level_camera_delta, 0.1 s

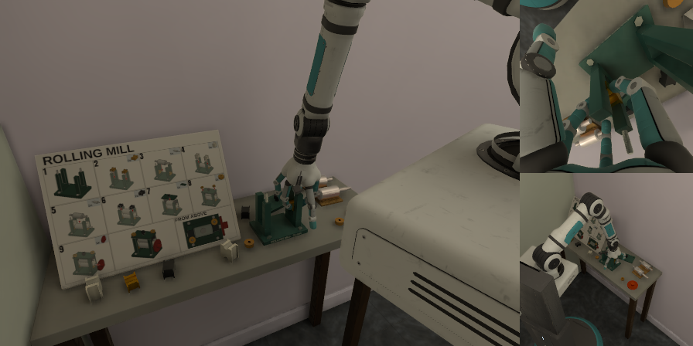R 103 481 744, -9 99 13, -37 -15 92, 123, tips 0 -102 141, 20 -6 147, 25 35 147, -37 51 146, -17 -5 147. Base. Camera 1364, 0 46 89, 100 0 0

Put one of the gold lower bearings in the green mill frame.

R500521499500500500499t500500500i489502495m500500500r499500501l511501494 B500500500
